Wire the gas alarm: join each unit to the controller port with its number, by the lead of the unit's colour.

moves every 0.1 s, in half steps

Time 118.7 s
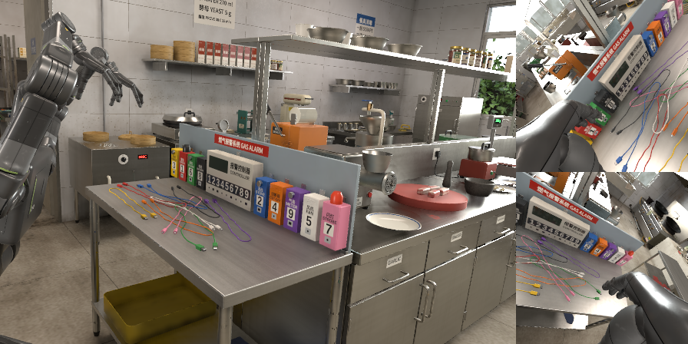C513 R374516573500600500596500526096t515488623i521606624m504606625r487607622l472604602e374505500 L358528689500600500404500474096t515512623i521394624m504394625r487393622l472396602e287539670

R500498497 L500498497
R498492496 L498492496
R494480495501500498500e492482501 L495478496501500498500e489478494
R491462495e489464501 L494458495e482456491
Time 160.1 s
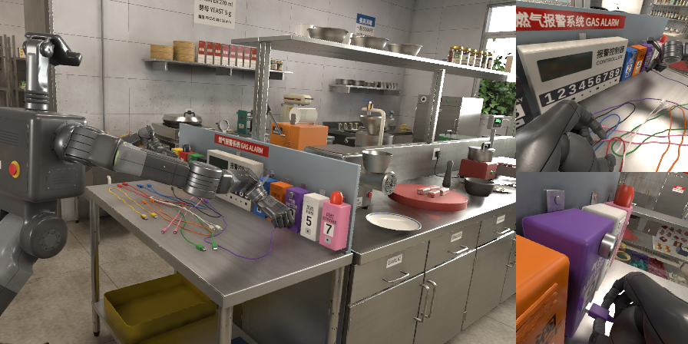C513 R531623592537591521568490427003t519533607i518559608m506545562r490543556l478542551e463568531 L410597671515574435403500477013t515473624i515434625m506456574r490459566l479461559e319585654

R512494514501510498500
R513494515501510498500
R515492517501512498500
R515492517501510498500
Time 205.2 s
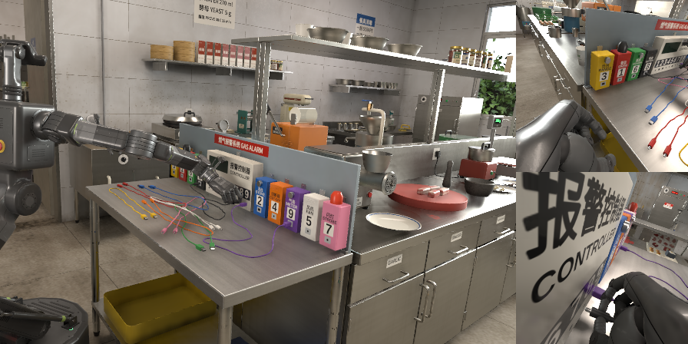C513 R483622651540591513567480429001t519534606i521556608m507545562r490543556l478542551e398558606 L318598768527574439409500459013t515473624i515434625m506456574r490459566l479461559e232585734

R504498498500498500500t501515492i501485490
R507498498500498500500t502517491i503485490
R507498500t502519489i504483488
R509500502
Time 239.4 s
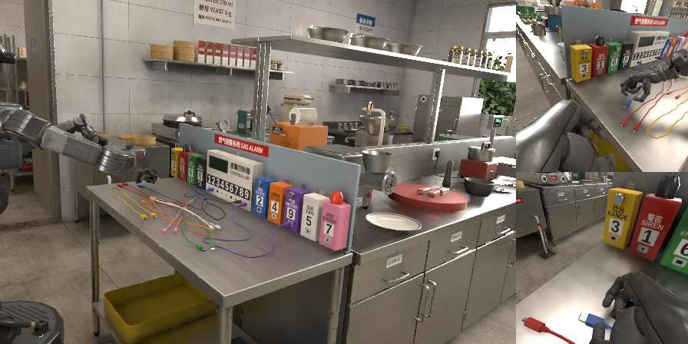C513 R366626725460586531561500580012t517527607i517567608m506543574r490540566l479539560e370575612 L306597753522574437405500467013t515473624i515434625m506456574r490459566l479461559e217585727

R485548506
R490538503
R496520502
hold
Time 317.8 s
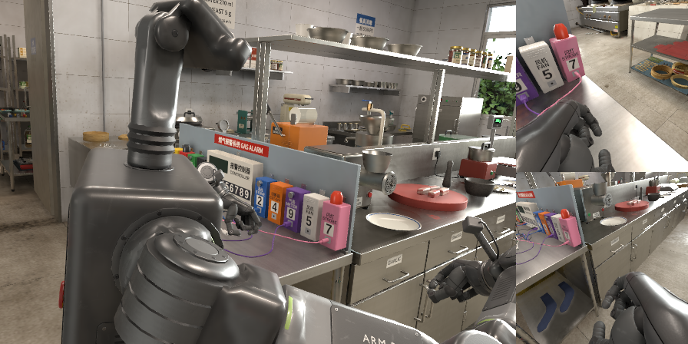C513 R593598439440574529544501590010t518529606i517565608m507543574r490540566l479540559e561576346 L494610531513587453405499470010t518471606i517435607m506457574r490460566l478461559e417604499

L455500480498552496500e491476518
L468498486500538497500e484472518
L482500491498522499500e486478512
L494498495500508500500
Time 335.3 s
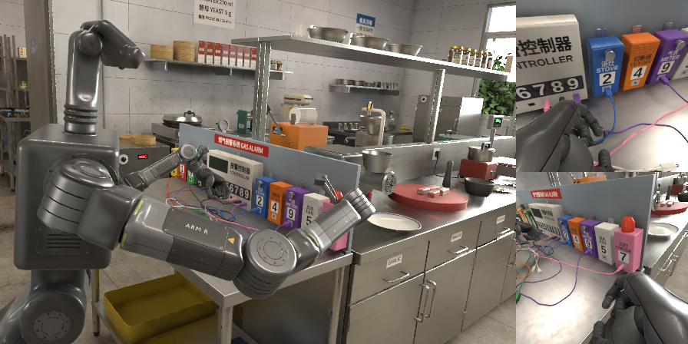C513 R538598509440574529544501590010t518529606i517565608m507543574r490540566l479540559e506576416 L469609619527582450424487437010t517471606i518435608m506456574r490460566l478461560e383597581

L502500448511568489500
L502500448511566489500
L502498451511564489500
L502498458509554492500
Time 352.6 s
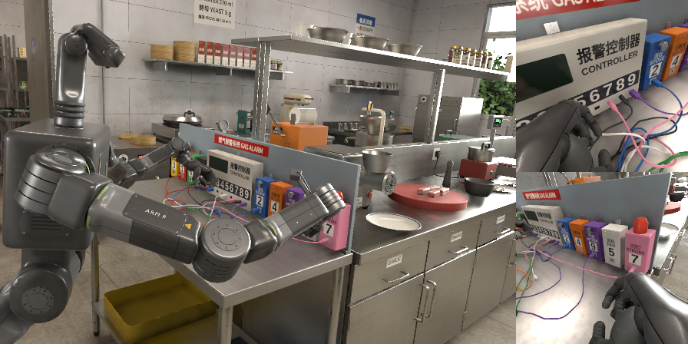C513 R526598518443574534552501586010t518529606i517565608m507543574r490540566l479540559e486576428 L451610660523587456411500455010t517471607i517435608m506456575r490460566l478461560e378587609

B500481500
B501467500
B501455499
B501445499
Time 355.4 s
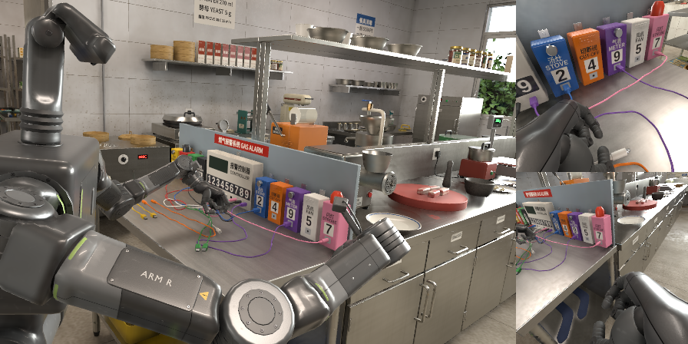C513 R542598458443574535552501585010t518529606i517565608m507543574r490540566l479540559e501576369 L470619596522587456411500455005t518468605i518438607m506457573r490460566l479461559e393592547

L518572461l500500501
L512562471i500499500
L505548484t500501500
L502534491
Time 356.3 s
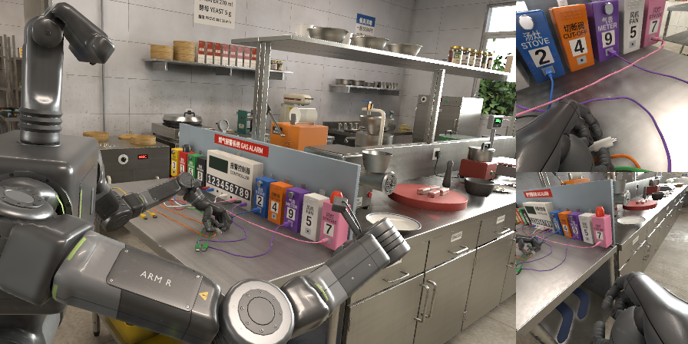C513 R542598458443574535552501585010t518529606i517565608m507543574r490540566l479540559e501576369 L472632592523587456411500455008t518469605i518437608m506456574r490459566l479461560e394600542

L501504496t499496501i500505500
Lt499496501
Lt499500501i500505500
L501504496t499503501i501505500
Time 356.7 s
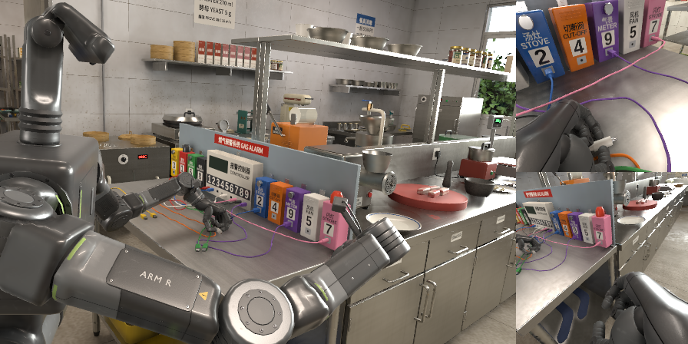C513 R542598458443574535552501585010t518529606i517565608m507543574r490540566l479540559e501576369 L472632592523587456411500455003t518467605i518441608m506456574r490459566l479461560e394600542

Li501505500
Lt500497500i501503498m500500499
Lt501489497i502509494m500500497r500500497l500500498
Lt501482492i503515489l501500497
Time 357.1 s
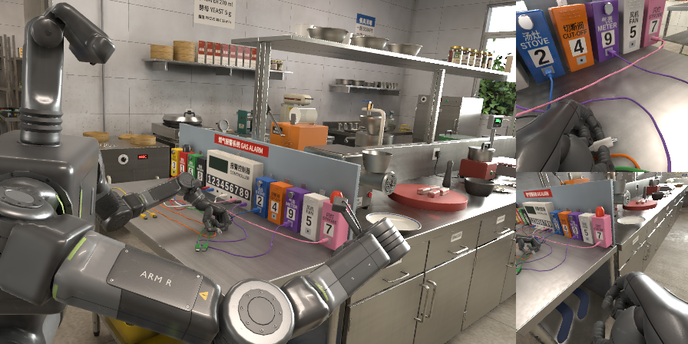C513 R542598458443574535552501585010t518529606i517565608m507543574r490540566l479540559e501576369 L472632592523587456411500455002t519466605i520444608m506456572r490459564l479461558e394600542

Lt501480490i503518488m500500497r500500497
Lm500500497r500500497l501499497
L500506497t502480489i504519487m500500497r500500497
Lm500500497r500500497l500500498
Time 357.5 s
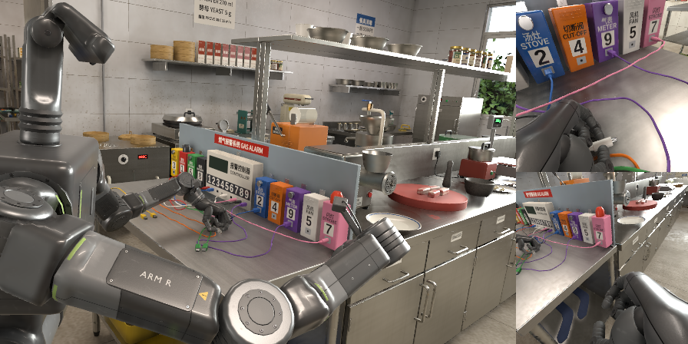C513 R542598458443574535552501585010t518529606i517565608m507543574r490540566l479540559e501576369 L472631592523587456411501455001t518466606i518443608m506456569r490460561l479460555e394600542

Lm500500497r500500497l500500498
hold
L501494496m500500497r500499497l500499498
L501470496
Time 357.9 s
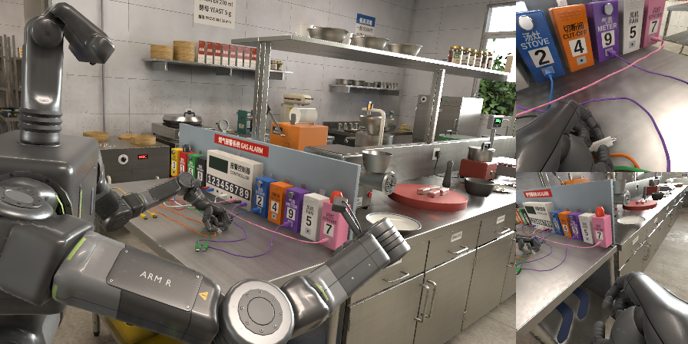C513 R542598458443574535552501585010t518529606i517565608m507543574r490540566l479540559e501576369 L472631592523587456411500455001t518465606i518444608m506456566r490459558l479460553e394600542

L502446497500490500500
L507428500500472500500t501482489i504518487m500499498r500499499l500499499
L509438502500454503500t501486492i503514491m500499498r500499499
L513456503500444503500t500491495i502510494m500499498r499499498l500499499
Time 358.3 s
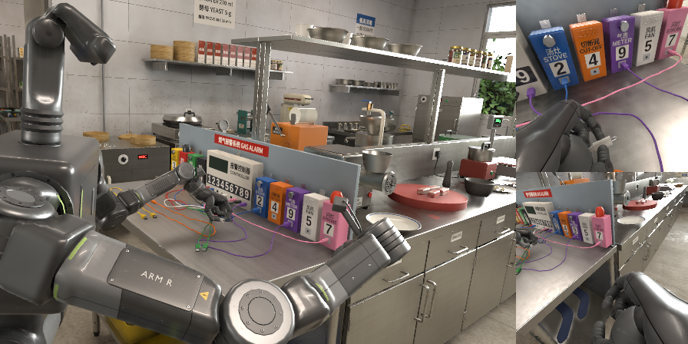C513 R542598458443574535552501585010t518529606i517565608m507543574r490540566l479540559e501576369 L474620592530587461422499438001t518465606i519444609m506455563r490458556l478458551e390599542

L515474504500440503500r499499499
L518484503500440503500t501488494i502512493
L518488503500438503500t502486493i503514492r500499500
L517492501500438503500t502484491i501516489m500500501
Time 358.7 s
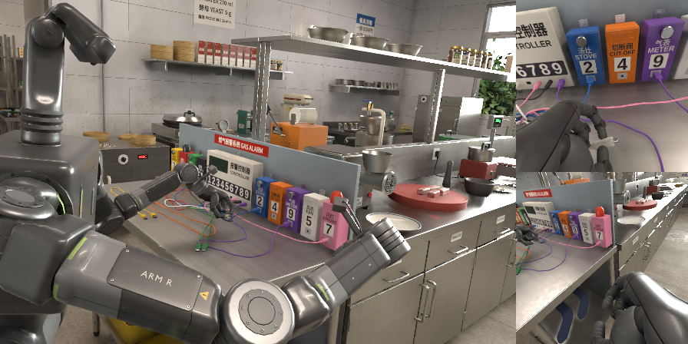C513 R542598458443574535552501585010t518529606i517565608m507543574r490540566l479540559e501576369 L478618594541588476452498412001t516465607i521444609m506455562r490457556l478458551e388603539

L516494502500436503500t503482489i499517488
L519496502502436504500t504481488i503519486
L519496505502436504500t504480487
L520498503502438504500
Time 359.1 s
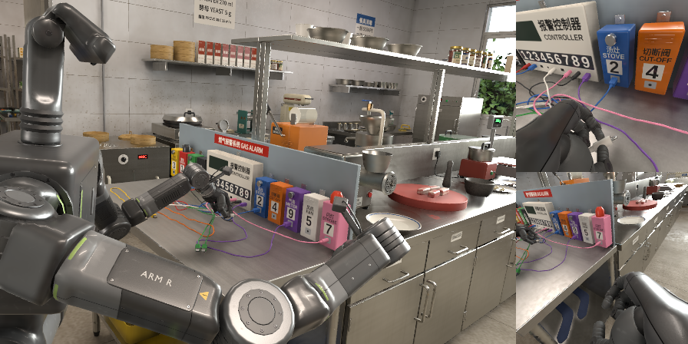C513 R542598458443574534552501585010t518529606i517565608m507543574r490540566l479540559e501576369 L482618596545589494491498400000t517465606i519444609m506455563r490457556l478458551e394607536

L519498502499438504500
L519498502499438504500
L520498503500438503500
L520500503502438504500t503482489
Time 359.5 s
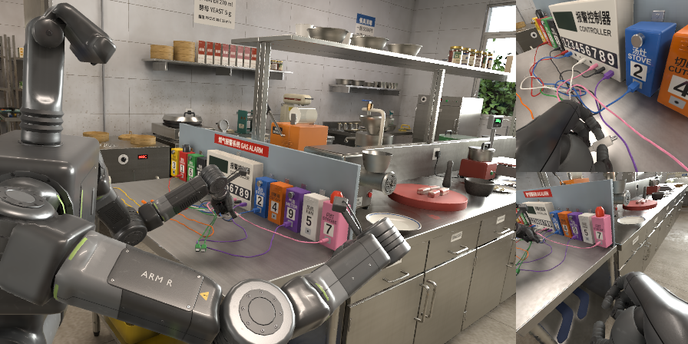C513 R542598458443574534552501585010t518529606i517565608m507543574r490540566l479540559e501576369 L485618597543590510526498403000t517464605i519444609m506455563r490457556l478458551e408608534

L519498502502444504500
L514496501502456504500
L508496499500472503500t503483491i504518487
Lt503488494i503514490m500500499
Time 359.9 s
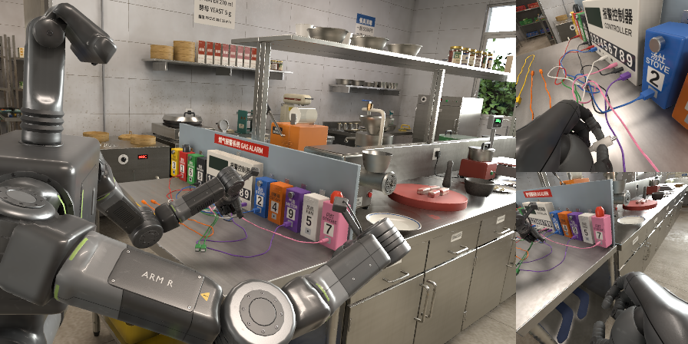C513 R542598458443574535552501585010t518529606i517565608m507543574r490540566l479540559e501576369 L488618598535591523554500416000t517464606i518444609m506455563r490457556l478458551e420607532

Lt502492496i502511493r500499499l500500499
L498498499500498500500
hold
L500496497t502491496l501500501
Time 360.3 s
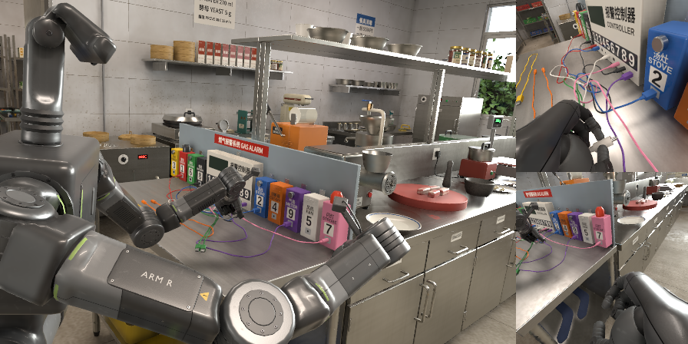C513 R542598458443574535552501585010t518529606i517565608m507543574r490540566l479540559e501576369 L488618599535591523556500417001t518465606i518444609m506455562r490456555l478458550e421607531

hold
hold
hold
B504495501
B512487503
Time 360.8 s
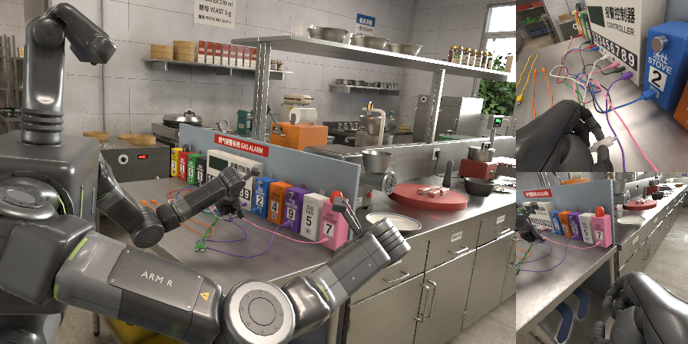C513 R542598458443574535552501585010t518529606i517565608m507543574r490540566l479540559e502576368 L488618598535591523556500417001t518465606i518444609m506455562r490456555l478458551e422607531

B521478506
Lt502489495i503512492m500500501r500501501 B528469507
Lt502487493i503514490 B535461509
Lt503485492i504516489 B540456510
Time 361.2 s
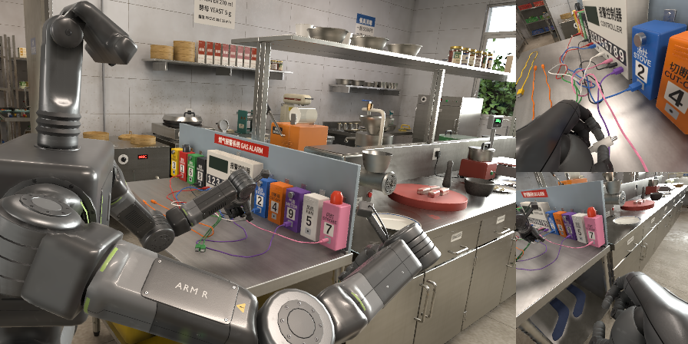C513 R554598452442574533551501586010t518529606i517565608m507543574r490540566l479540559e516576361 L498618591535591524557500418001t518465606i518444609m506455563r490457556l478458551e433607522

Lt503483491i504517488 B544452512
Lt503481489i505519486 B546451512
Lt503482490i504518487 B546450512
Lt502485492i503516489m500500499r500500499 B544452512
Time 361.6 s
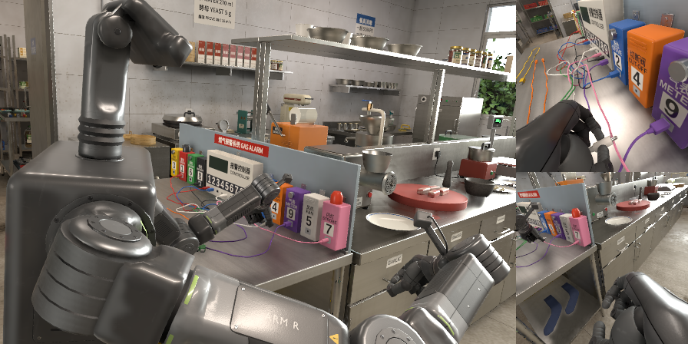C513 R577598442441574531548501588010t518529606i517565608m507543574r490540566l479540559e541576350 L515618579534591525560500420001t518465606i518444609m506455563r490457556l478458551e452607508

Lt502489495i503512492r500499499l500500499 B540456511
Lt502491496i502511493 B537461510
Lt502490495 B530468507
Lt502491496 B522475505
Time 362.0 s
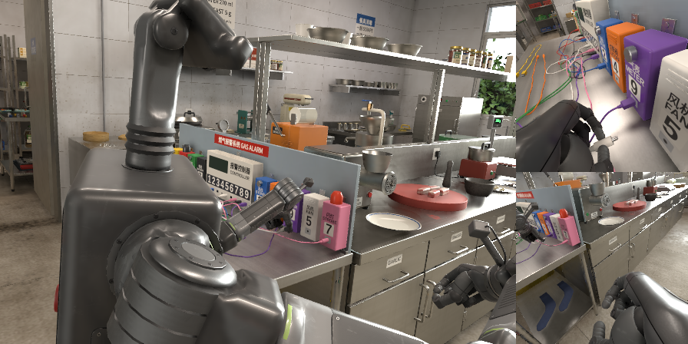C513 R595598434440574530545501589010t518529606i517565608m507543574r490540566l479540559e562576342 L530618569533591526562500422001t518465607i521444609m506455562r490456555l478458550e468607497

Lm500500501l500500501 B514484504
hold
hold
hold
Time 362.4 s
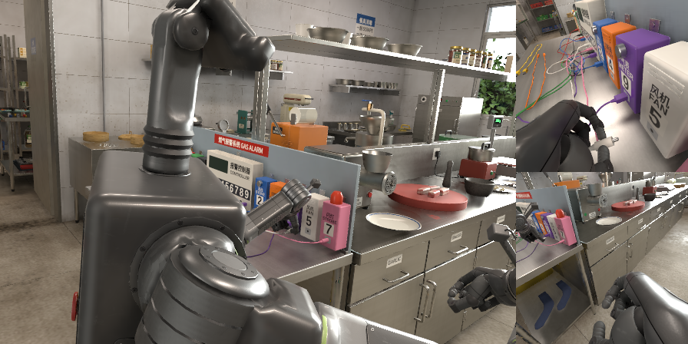C513 R599598432440574529545501590010t518529606i517565608m507543574r490540566l479540559e567576339 L533618567533591526563500422001t518466607i521444609m506455563r490456555l478458551e472607495

hold
hold
hold
hold
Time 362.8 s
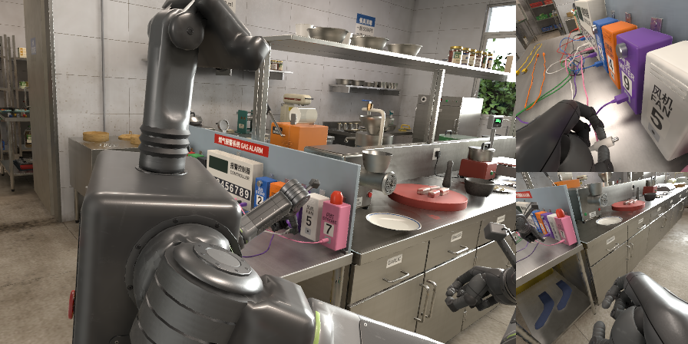C513 R599598433440574529545501590010t518529606i517565608m507543574r490540566l479540559e566576340 L533618567533591526563500422002t518466607i521444609m506455563r490456555l478458551e472607495

hold
hold
hold
Lt503490495r500501500
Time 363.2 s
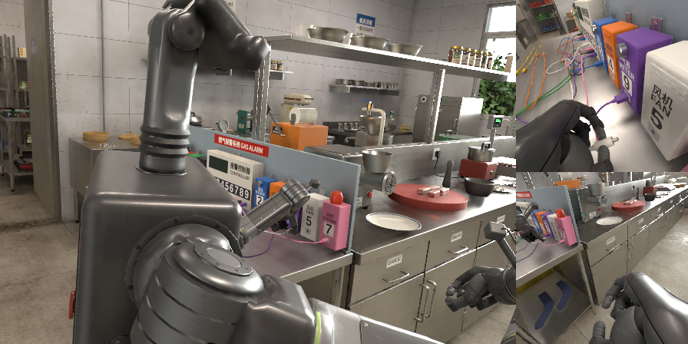C513 R599598433440574529544501590010t518529606i517565608m507543574r490540566l479540559e566576340 L533618567533591526563500422002t518466607i521444609m506455563r490456555l478458551e472607495

hold
hold
hold
hold
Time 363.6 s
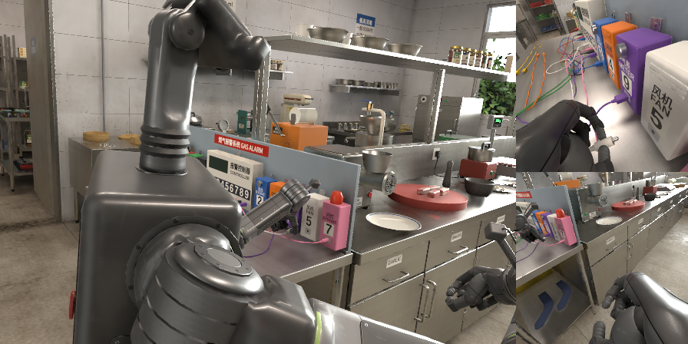C513 R599598433440574529544501590010t518529606i517565608m507543574r490540566l479540559e566576340 L533618567533591526563500422002t518466607i521444609m506455563r490457556l478458551e472607495

hold
L495496494498496503500
L489494489494492508500
L482492484489486514500t503489494i500512492
L479490479487482517500t503490495i499511493
